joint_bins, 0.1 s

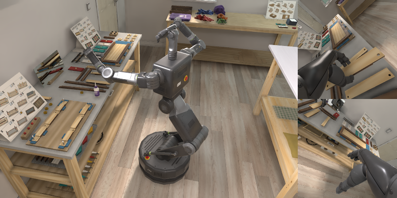R joints 13 81 34 120 97 -98 13, 330 -398 273, 0 0 -100, 95 30 0, 96, tips 15 -12 123, 21 106 124, 4 106 125, -13 107 122, -28 104 102. L joints 84 18 -54 42 86 -80 -48, 653 141 135, 0 0 -100, -41 91 0, 33, tips 15 -23 124, 24 -71 125, 6 -71 125, -9 -36 62, -21 -40 54. Torso joints 295. Base. Camera -699 1248 1119, 46 -64 -62, -80 -59 1

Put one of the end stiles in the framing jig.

128 128 128 128 128 128 128 255 128 128 128 128 128 128 128 128 128 128 128 128 128 128 128 134 131 131 130 130 119 129 48 128 128 128 128 128 128 128 128 128 128 128 128 128 128 128 128 128 128 128
